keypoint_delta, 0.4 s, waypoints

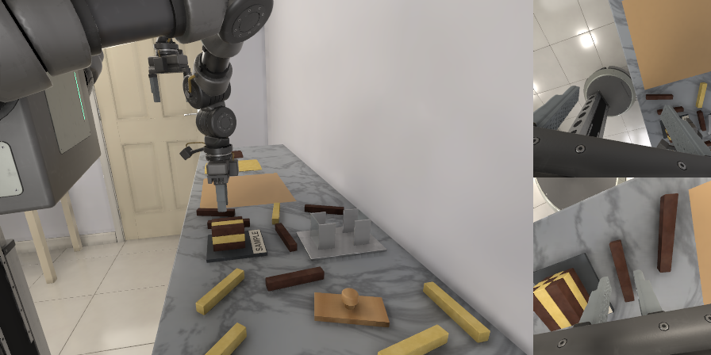R -122 287 692, 0 100 0, -4 0 100, 32. L -290 29 928, 0 100 0, 93 0 -36, 110. Base. Camera 352, -1 30 95, 100 3 0

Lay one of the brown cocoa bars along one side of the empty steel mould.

R514534499499500505499500496 L500500500
